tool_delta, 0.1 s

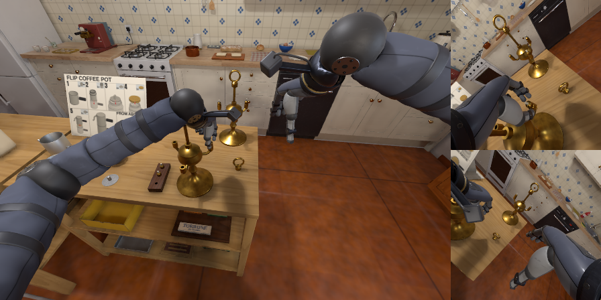R 144 249 373, 0 100 0, -10 0 99, 96, tips 15 -12 123, 21 106 124, 4 106 125, -13 107 122, -28 104 102. L -51 373 455, 1 100 5, -13 5 -99, 24, tips 15 -27 124, 24 -67 126, 7 -66 125, -10 -40 65, -22 -39 59. Base. Camera 562, 0 67 74, 100 0 0

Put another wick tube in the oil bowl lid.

Rt500500500 L499498482500500501501t500501500i500499500m500499500r500500501l500500500 B500500500
